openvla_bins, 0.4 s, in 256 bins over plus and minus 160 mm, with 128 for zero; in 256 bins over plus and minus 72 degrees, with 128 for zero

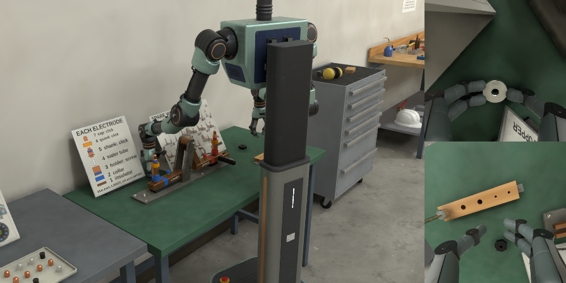R 250 -43 2358, 4 93 37, -83 24 -51, 29, tips 0 -24 145, 12 23 146, -12 23 147. L -300 165 2186, 1 93 36, 5 35 -93, 29, tips 0 25 129, 12 -22 130, -12 -21 130. Base. Camera 940, -1 -93 -36

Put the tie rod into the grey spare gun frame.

186 128 147 147 123 95 59 128 128 128 128 128 128 128 128 128 132 97 109 128 128 128 28 128 126 128 128 130 128 128 130 127 128 128 128
